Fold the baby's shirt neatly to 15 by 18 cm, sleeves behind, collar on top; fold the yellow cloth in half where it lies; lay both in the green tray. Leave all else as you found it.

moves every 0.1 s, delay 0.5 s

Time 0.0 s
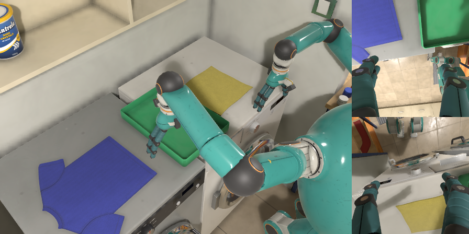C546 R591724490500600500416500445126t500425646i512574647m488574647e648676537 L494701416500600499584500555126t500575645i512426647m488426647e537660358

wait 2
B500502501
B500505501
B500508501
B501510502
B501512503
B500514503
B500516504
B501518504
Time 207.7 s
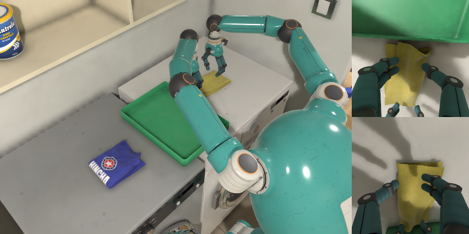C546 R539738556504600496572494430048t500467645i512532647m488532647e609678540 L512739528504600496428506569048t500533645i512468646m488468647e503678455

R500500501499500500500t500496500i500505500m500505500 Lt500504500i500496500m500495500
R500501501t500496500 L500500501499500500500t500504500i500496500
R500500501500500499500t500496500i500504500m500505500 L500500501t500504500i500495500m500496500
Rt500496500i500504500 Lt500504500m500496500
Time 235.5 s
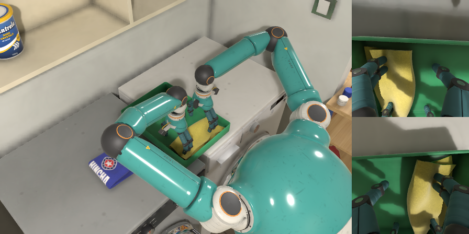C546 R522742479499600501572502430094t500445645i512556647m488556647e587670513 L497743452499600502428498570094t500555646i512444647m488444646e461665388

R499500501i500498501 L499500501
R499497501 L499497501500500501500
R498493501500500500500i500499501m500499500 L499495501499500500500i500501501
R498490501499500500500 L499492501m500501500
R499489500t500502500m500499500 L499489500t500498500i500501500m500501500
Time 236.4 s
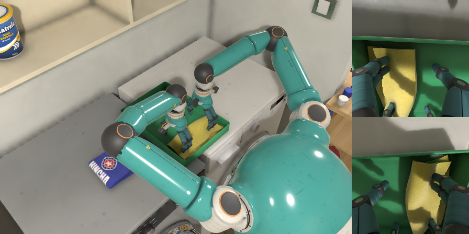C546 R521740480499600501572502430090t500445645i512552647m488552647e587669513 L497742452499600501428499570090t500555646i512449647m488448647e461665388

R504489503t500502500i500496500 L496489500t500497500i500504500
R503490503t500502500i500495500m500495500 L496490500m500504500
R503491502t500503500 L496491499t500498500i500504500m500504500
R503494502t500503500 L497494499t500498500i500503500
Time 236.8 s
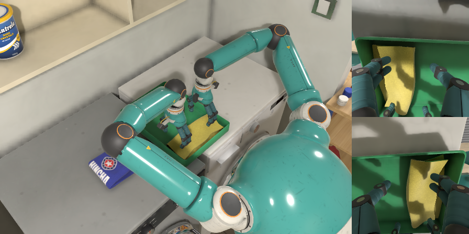C546 R521734480499600501572501430082t500450646i512549647m488549647e588667512 L496736452499600501428499570081t500550646i512452647m488451647e462663387

R502497501t500503500 L499497500t500497500
Rt500501500i500497500m500497500 Lt500500499
Ri500499500m500500499 Lt500495500i500505500m500505500
Rt500501500m500501500 Lt500499500i500501500m500501500
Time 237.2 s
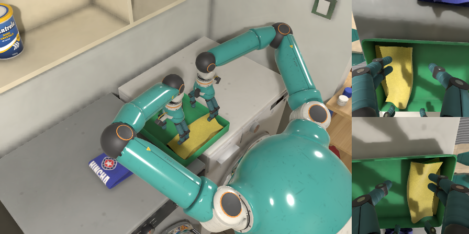C546 R523730481499600501572501430077t500452646i512545647m488545647e590665512 L495732452499600501428499570076t500548646i512454647m488454647e462662385

R500501500m500501500 L499501500i500499500m500499500
R499503502 L498503500i500498500
R499504503 L496504501
R499505503 L496504501e500499499
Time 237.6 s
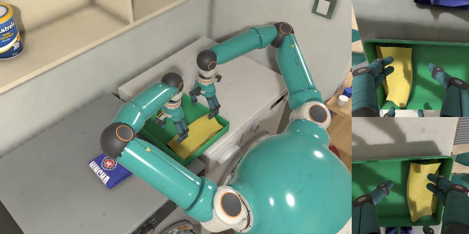C546 R523728482499600501572501430071t500455646i512543647m488543647e591665512 L494730452499600501428499570071t500545646i512457647m488457647e462661385

R500505503 L496504500
R500504503500500501500 L497504500
R499504503 L496505500
R499505503 L496505501
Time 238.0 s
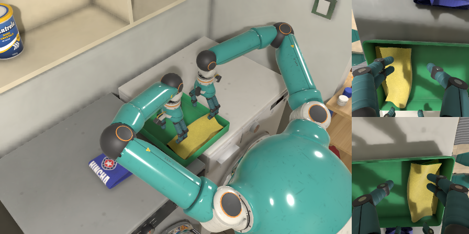C546 R523729482500600501572501430070t500455646i512542647m488543647e591665512 L493731452499600501428499570069t500544646i512457647m488457647e462661385

R500505503 L497504501
R500505503 L498504501
R499505502 L498505501
R499505502 L498505501
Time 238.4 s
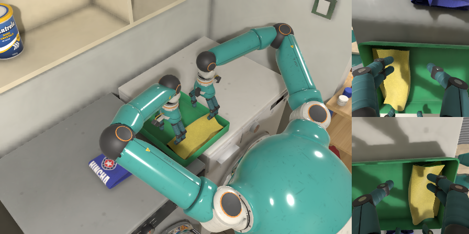C546 R523731484499600501572501430070t500456646i512542647m488543647e592666513 L492733452499600501428499570069t500544646i512457647m488457647e461662384

R499505502 L498505501
R499505502 L498505501
R499505502 L498505501
R499505501 L499505501
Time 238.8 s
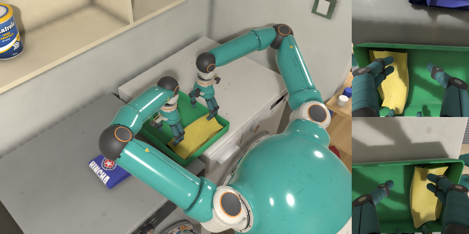C546 R523733485499600500572501430070t500456646i512542647m488543647e592667514 L491734452499600501428499570069t500544646i512457647m488457647e461663384

R499506501e498499499 L499505501
R499506501 L499506501
R499505501 L498506502
R499505502 L498505502
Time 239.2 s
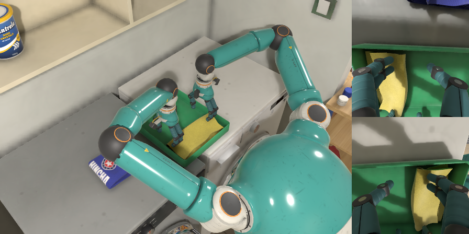C546 R522736486499600501572501430070t500456646i512542647m488543647e591669514 L490737453499600501428499570069t500544646i512457647m488457647e460664385

R499505502 L499505501
R499506501 L500505501
R499506500 L500505501
R499505500 L499505501
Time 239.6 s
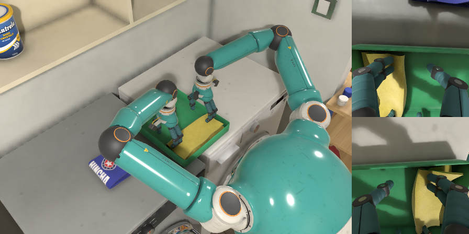C546 R522738486499600501572501430070t500456646i512542647m488543647e591669514 L489739453499600501428499570069t500544646i512457647m488457647e460665385

R499505500 L499505500
R499505500 L500505500
R499504500 L500504500
hold
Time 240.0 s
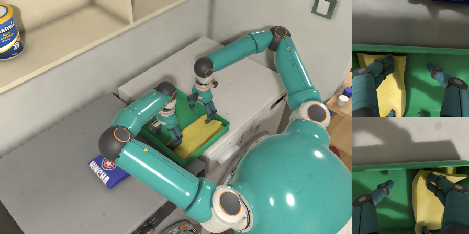C546 R521740487499600501572501430070t500456646i512542647m488543647e590670514 L489741454499600501428499570069t500544646i512457647m488457647e460666386

hold
R500503502 L498502500
R500503503501500501500 L497502500
R500503504 L497503500
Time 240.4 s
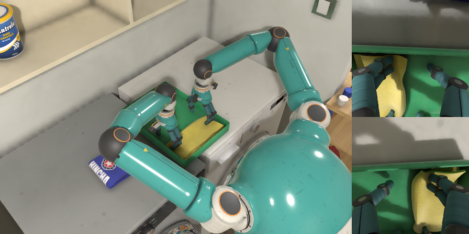C546 R521742487499600500572501430071t500456646i512544646m488543647e589671515 L489743454499600501428499570069t500544646i512457647m488457647e459667387

R500503505 L497503500m500501500
R500503505 L496502501501499501500i500499500
R500503505i500498501 L496502501
R499503504 L496502500
R499502504502500500500 L497502501
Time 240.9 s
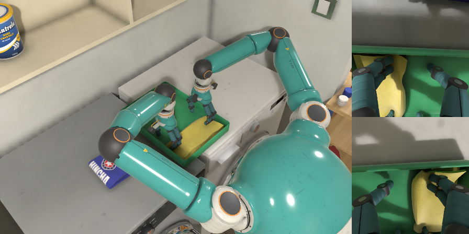C546 R521742487499600500572501430071t500456646i512544646m488544646e590671515 L488743454499600501428499570070t500544646i512457647m488457646e459667387

R499499504m500498501 L497498501m500503501
R499496503501500501500 L497494501
R500492502m500497501 L498491501
R500489501m500498500 L500489500m500502500
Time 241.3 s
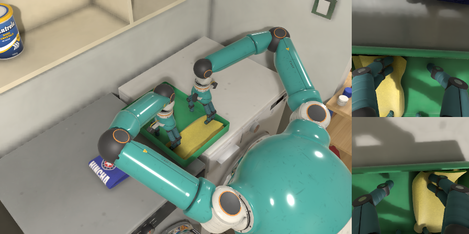C546 R521742488499600500572501430071t500456646i512544646m488544646e590671515 L487743454499600501428499569070t500544646i512457647m488456646e459668386

R500487500 L501487500m500500499
R500486499i500501500m500501500 L501487500i500501500m500499500
R500486499e501491496 L501486500
R500486500m500501500 L501486500m500499500e504491498
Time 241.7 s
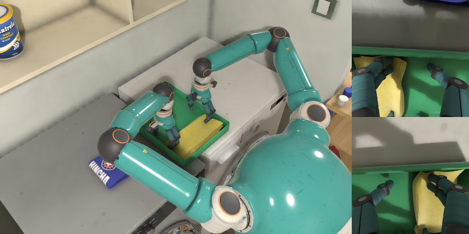C546 R520741489499600501572502430071t500456646i512543647m488544647e590671515 L486742454499600501428499569070t500544646i512457647m488457647e459667386

R500486500 L501486500
R500487500 L502487500
R500492500 L501493500
L500498500
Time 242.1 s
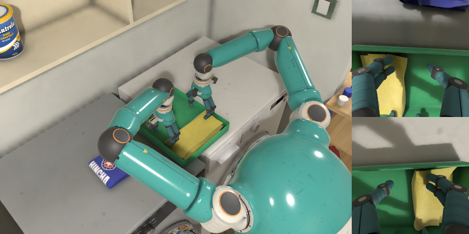C546 R520736489498600502572503430069t500456646i512542647m488542647e591669514 L486737454499600501428498569069t500544646i512457647m488458647e460665385

hold
L500500500
L500499500500501500500
R502497499 L498496498500504500500
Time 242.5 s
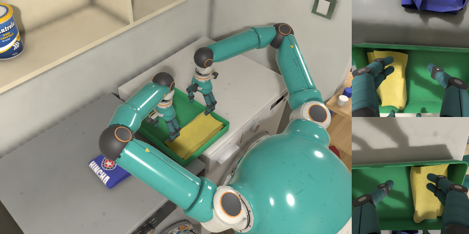C546 R520730489498600502572503430070t500456646i512543647m488543647e592666513 L487731454499600501428498569069t500544646i512457647m488457647e461662384

R503493499500500499500 L495492496500506500500t500499500i500501500m500501500
R504489500 L494490495499508500500
R504488500499500499500 L493488494499509499500
R506487501 L492487494500511499500t500496500i500503500m500503500
R507487500 L491488493500512500500t500499500i500501500m500501500
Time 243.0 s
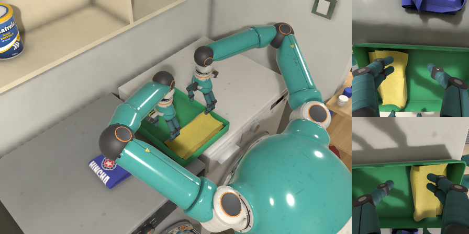C546 R520729489498600502572503430070t500456646i512543647m488543647e592666513 L487730454499600501428498570069t500544646i512457647m488457647e461662384

R509489500 L490489492499512500500t500496500i500503500m500503500
R510491501499500499500 L489490492499513500500t500499500i500501500m500501500
R511493502499501499500 L487493491499513500500t500500499
R513494502 L485497490500514500500t500501500
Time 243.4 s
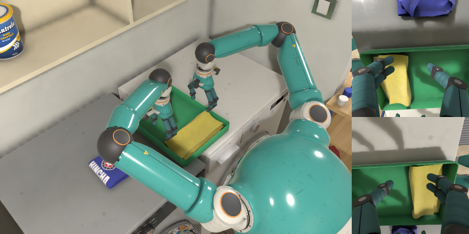C546 R522725489499600501572501430070t500456646i512543647m488543647e593665513 L484726452499600501437499577068t500543646i512458647m488458647e460662381

R515495502 L482499489501515500500
R516495503500501500500e516496499 L480500488501516500500t500499500
R517496503e518498500 L478500488501516499500t500495500i500503500m500503500
R518496504e518501501 L476500487501516499500t500498500i500502500m500502500
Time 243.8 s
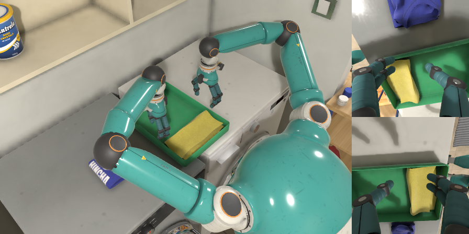C546 R526720489500600500572500430070t500456646i512543647m488543647e597663513 L480721449500600501453500588063t500540646i512460647m488460647e459662377

R519497505500501499500 L473500487501516500500t500495500i500504500m500504500
R520497505 L473500487501517500500t500499500i500501500m500501500
R520497505500501500500 L473501486501517500500t500501500i500501500e497505482
R519498505 L472500485502517500500t500501500i500501500m500501500e498504482
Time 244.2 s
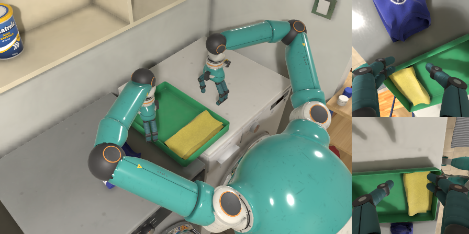C546 R532717490500600500571500429070t500456646i512543647m488543647e603663513 L472720444500600502474499597064t500541646i512460647m488460647e456664370

R519498505 L473500486502517500500
R518499504500501500500 L474500486501516500500t500499500
R516499505 L476500487501516500500t500496500i500503500m500503500
R515499505 L479500488501516500500t500499500i500501500m500501500
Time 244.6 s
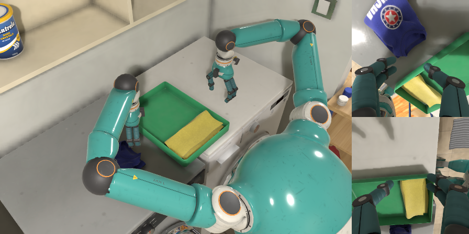C546 R540716492500600500570500428070t500456646i512543647m488543647e612663514 L462720439502600503496497600057t500537645i512463647m488463647e453668362

R513500504 L481502487501515500500t500496499i500504499m500504499
R510501502 L483503488502515500500t500499500i500501500m500501500
R506500501 L485505488502514500500
L487507489501513500500
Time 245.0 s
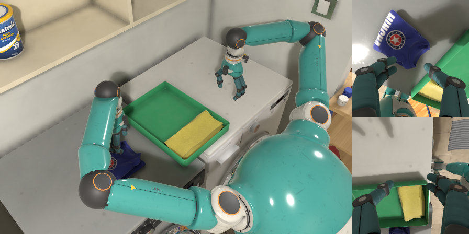C546 R549715495500600500569500427070t500456646i512543647m488543647e621666514 L449720432504600505524494597057t500538645i512463647m488464647e452671355

L488508489501512501500
L490509489501511501500t500499500i500501500m500501500
L491508490501511500500t500499500
L492508491501510500500
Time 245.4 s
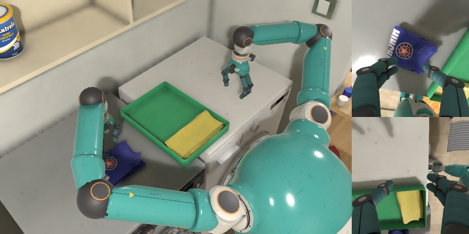C546 R555715496500600500569500427070t500456646i512543647m488543647e627668513 L440720426505600506547492588051t500534645i512466646m488466646e452673350

L493507492501509500500i500501500
L494506493501507500500
L497504496501504500500
hold
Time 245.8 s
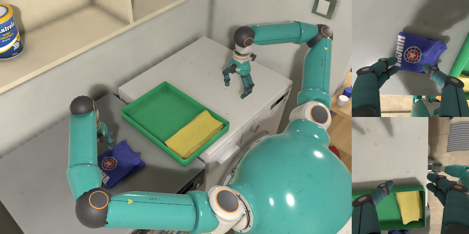C546 R555715496500600500569500427070t500456646i512543647m488543647e627668513 L436723422506600507561491579052t500535645i512466647m488466647e452676345

hold
hold
L500501500
L499503500
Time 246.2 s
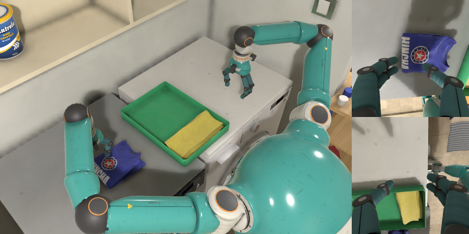C546 R555715496500600500569500427070t500456646i512543647m488543647e627668513 L432727417507599508572489568050t500534645i512466647m488466647e452677342

L499506499
L499506499
L499506499e501498498
L499505500
L499505500
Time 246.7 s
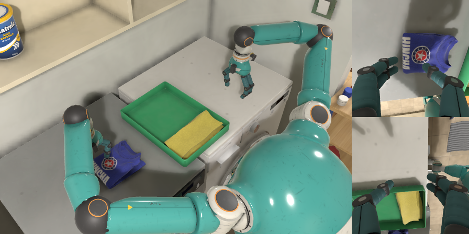C546 R555715496500600500569500427070t500456646i512543647m488543647e627668513 L432727417507599508573489567050t500534645i512467647m488466647e452678342

L499506499
L499506499
L499505500
L499505500
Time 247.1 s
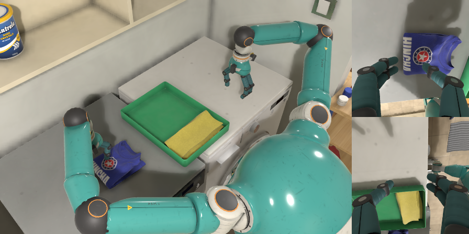C546 R555715496500600500569500427070t500456646i512543647m488543647e627668513 L432730417507599508573489567050t500534645i512467647m488466647e452678341

L499506499
L499506499500500501500
L500505500
L500505500
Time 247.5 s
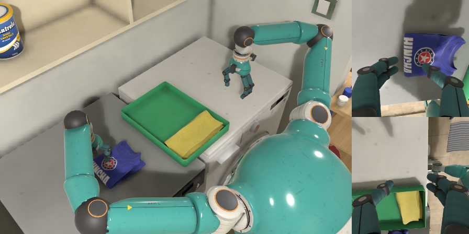C546 R555715496500600500569500427070t500456646i512543647m488543647e627668513 L431732417507599508573489567050t500534645i512467647m488466647e452678341

L499506500
L499506500
L500506500
L500505500
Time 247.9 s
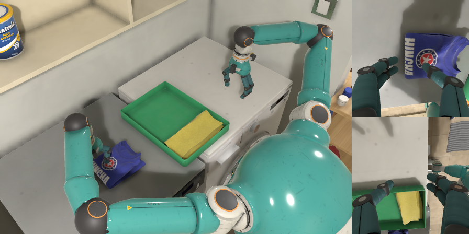C546 R555715496500600500569500427070t500456646i512543647m488543647e627668513 L431735416507599508573489567050t500534645i512467647m488466647e452679341

L500505500500499500500
L500506500
L500506500
L500506500
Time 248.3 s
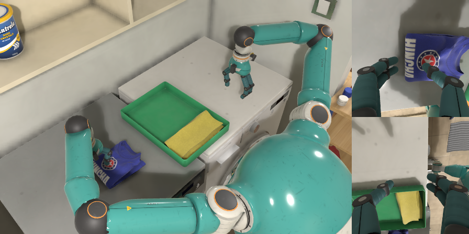C546 R555715496500600500569500427070t500456646i512543647m488543647e627668513 L431737416507599508573490567050t500534645i512467647m488466647e451680341

L500506500
L500505500
L500505500
L500505500
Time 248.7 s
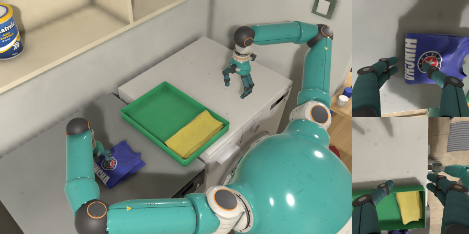C546 R555715496500600500569500427070t500456646i512543647m488543647e627668513 L431739416507599508573490568050t500534645i512467647m488466647e451680341

L500505500
L500505500
L500505500
L500504500
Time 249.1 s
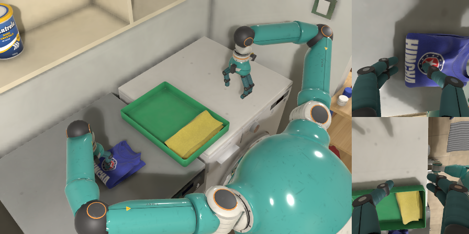C546 R555715496500600500569500427070t500456646i512543647m488543647e627668513 L431742416507599508573490568050t500534645i512467647m488466647e451681341

hold
hold
hold
Lt500501500m500501500
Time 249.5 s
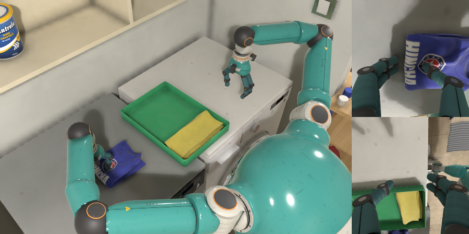C546 R555715496500600500569500427070t500456646i512543647m488543647e627668513 L431744416507599508573490568050t500534645i512467647m488466647e451682341

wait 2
L500502500499500501500
L500502500497501502500
L500502501497501502500
L500502500498500502500t500499500
L501503500498500501500t500498500i500502500m500502500
L501503501t500492499i500507499m500506499
L501503501t500500501i500501500m500501500
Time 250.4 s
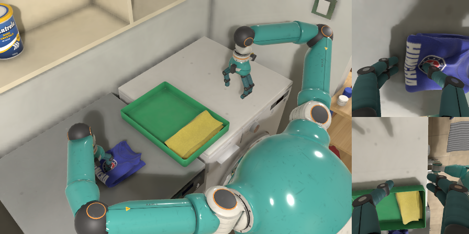C546 R555715496500600500569500427070t500456646i512543647m488543647e627668513 L431745416506600507573491568051t500535645i512467647m488467646e451682341

L502503501500500500500t500494499i500505499m500505499
L502503501t500498501i500503501m500502501
L502503501500500500500t500497500i500503500m500503500
L501503501500500499500t500492499i500507499m500506499
